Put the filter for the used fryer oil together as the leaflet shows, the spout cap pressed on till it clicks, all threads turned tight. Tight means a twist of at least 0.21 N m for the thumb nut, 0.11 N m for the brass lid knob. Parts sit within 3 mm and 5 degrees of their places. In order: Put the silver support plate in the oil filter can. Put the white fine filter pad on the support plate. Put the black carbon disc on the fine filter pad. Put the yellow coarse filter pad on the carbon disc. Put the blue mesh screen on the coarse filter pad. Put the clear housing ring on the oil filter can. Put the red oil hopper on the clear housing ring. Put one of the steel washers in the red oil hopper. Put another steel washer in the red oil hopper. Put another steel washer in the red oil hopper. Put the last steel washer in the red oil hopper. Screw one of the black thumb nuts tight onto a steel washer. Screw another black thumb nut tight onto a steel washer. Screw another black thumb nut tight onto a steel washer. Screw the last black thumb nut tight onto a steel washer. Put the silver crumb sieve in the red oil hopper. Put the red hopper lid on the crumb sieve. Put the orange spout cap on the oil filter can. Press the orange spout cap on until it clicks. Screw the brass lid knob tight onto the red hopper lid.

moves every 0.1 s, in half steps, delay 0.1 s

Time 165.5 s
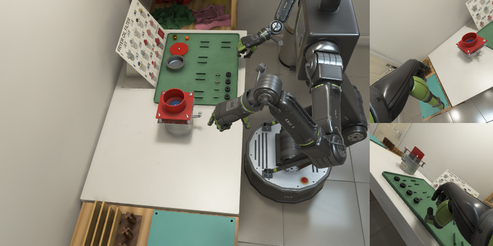C555 R540813568448582476425443467011t517529606i517566608m507543574r491541566l479539559e616743640 L514720403501600501599499484072t515512623i516395624m506456574r490460566l478461560e585724378

L482558549503522497500e479540510
L480560561503528497500e470542514
L479560573503532497500e465544517
L480560588504536499500e463544520
L485556599504540499500e458540523
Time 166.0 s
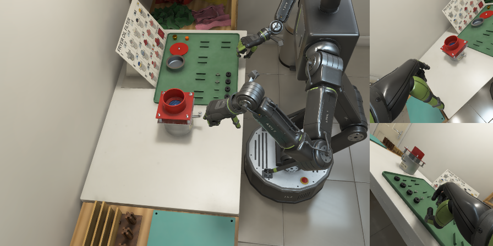C555 R540813568448582476425443467011t517529606i517566608m507543574r491541566l479539559e616743640 L508736418505600502591496460072t515512623i516395624m506456574r490460566l478461560e579735381

L489550608504542501500e452538528
L494544614503542503500e450534531
L500538613501544504500e450528531
L508530609501542504500e452522532
L514522600501538504500e456516531
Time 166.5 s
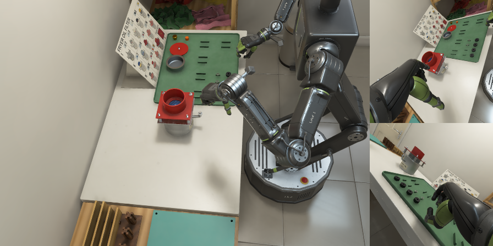C555 R540813568448582476425443467011t517529606i517566608m507543574r491541566l479539559e616743640 L506749448505600502568498427072t515512623i516395624m506456574r490460566l478461560e566745388

L517518586501536506500e463508526
L520514574501532506500e468506523
L517510557499524504500e473504520
L515506542500518502500e478502515
L511504525500512502500e488500509
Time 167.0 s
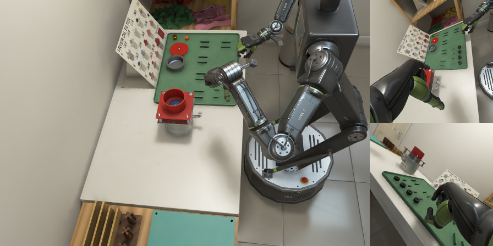C555 R540813568448582476425443467011t517529606i517566608m507543574r491541566l479539559e616743640 L510754469501600500544499410072t515512623i516394624m506456574r490460566l478461560e555747396

L506500510
hold
hold
hold
hold
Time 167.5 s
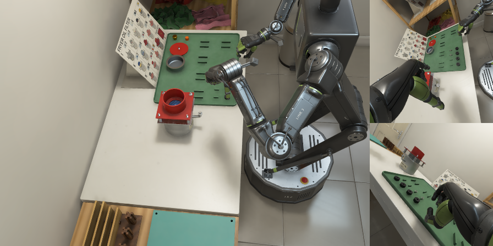C555 R540813568448582476425443467011t517529606i517566608m507543574r491541566l479539559e616743640 L511754471500600500541500409072t515512623i516394624m506456574r490460566l478461560e553747397

hold
L502498499
hold
hold
L502504517t500498501i500502501
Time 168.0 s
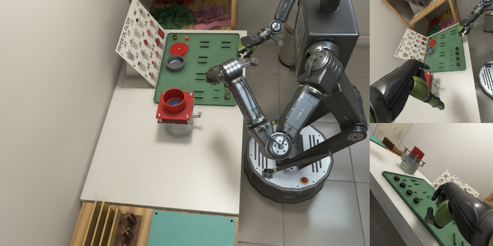C555 R540813568448582476425443467011t517529606i517566608m507543574r491541566l479539559e616743640 L511754471500600500541500409072t515512623i516394624m506456574r490460566l478461560e553747397

L500514535t500488501i500511501
L497524557
L497532573t500487501i500513498
L497542594i499513489
L496550608t500496498i500515483
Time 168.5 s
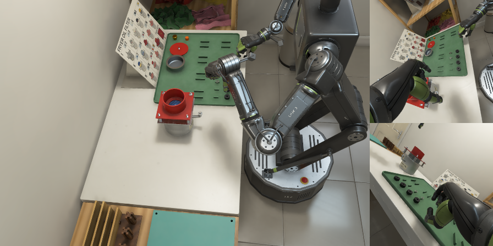C555 R540813568448582476425443467011t517529606i517566608m507543574r491541566l479539559e616743640 L510761485500600499541499409050t515498625i516410624m506456574r490460566l478461560e547752405

L496554616t500494493i501511485
L498556616t500490485i501510492
L498562615t500490483i501510498
L497570612t501490488i501505500
L497580602t501490494i500504500
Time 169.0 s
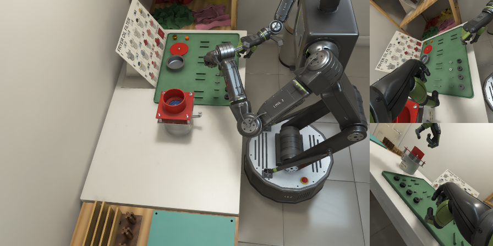C555 R540813568448582476425443467011t517529606i517566608m507543574r491541566l479539559e616743640 L509777517501600499541499409027t516485609i517430607m506456574r490460566l478461560e537762428

L499590592t501494499i500501500
L498602578t500498499i501506498m500500499r500500499l501500499
L498610563503500503500t500501500i500501500m501500500r499500500l501500500
L500612545t500498500m500500501
L501610529502500500500t501497500m500500501
